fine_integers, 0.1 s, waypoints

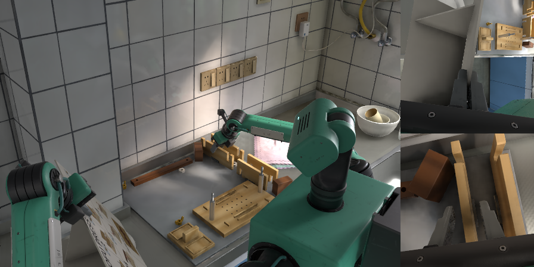R 749 -516 68, 52 -9 -85, -17 -98 0, 36. L 440 364 430, 24 -57 -78, -31 -81 50, 3. Base. Camera -224 778 1048, 55 -67 -49, -77 -64 1
74857,-51618,6783,29693,-2619,8398,3607,44048,36389,43048,25058,-3155,4340,272,0,0,0

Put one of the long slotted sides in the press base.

74851,-51624,6793,29627,-2832,8431,3607,44071,36385,43112,25036,-3213,4277,25,-11,49,13
